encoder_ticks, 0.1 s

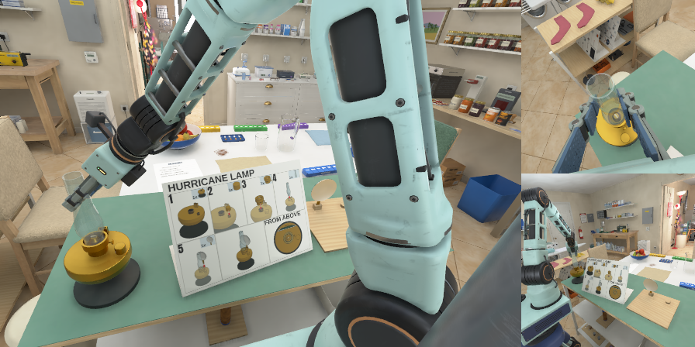R joints -38 18 -2 118 84 21 75, 447 419 284, 31 64 -71, 90 -43 1, 36. Torso joints 405. Base. Camera -82 209 635, 81 -29 -51, -29 -95 8
1616,2257,2021,3391,3001,2282,2907,36,405,0,0,2048

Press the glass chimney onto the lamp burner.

1615,2278,2025,3382,3010,2275,2897,0,404,0,0,2048
